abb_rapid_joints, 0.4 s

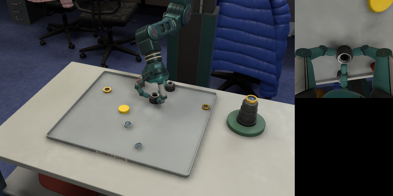R joints 10 3 98 33 -78 124, 440 -7 20, 0 0 -100, -71 -70 0, 47, tips 0 -31 137, 28 16 137, -28 16 138. Torso joints 822. Base. Camera 1368 308 755, -75 -28 -60, -34 94 -1
MoveAbsJ [10.4,3.0,97.7,32.7,-77.5,124.3], vmax, fine, tool0;
g_MoveTo 47.0;
Set_thumb [0.0,-31.5,137.2];
Set_index [27.7,16.0,137.5];
Set_middle [-27.7,16.0,137.5];
Set_torso [821.7];
Set_base [0.0,0.0,0.0];

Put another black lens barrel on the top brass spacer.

MoveAbsJ [10.4,2.8,95.2,33.1,-75.2,122.7], vmax, fine, tool0;
g_MoveTo 43.8;
Set_thumb [0.0,-33.6,137.8];
Set_index [25.1,14.1,136.0];
Set_middle [-25.0,14.0,136.0];
